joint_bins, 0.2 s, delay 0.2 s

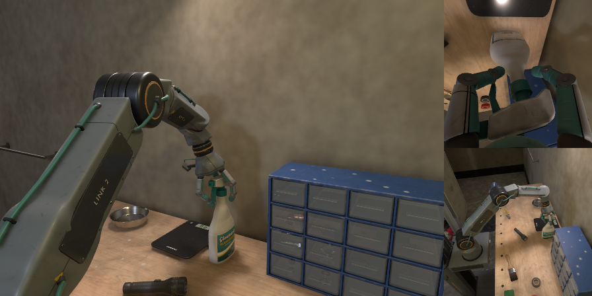R joints -16 44 66 -40 76 33, 690 109 1080, 20 -25 -95, 83 -46 30, 52, tips 0 -34 147, 30 17 147, -30 17 147. Torso joints 567. Camera -32 -344 1411, 83 52 -20, 53 -85 -1

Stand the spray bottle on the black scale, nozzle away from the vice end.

128 128 128 128 128 128 65 128 131 128 126 127 128 130 127 128 128
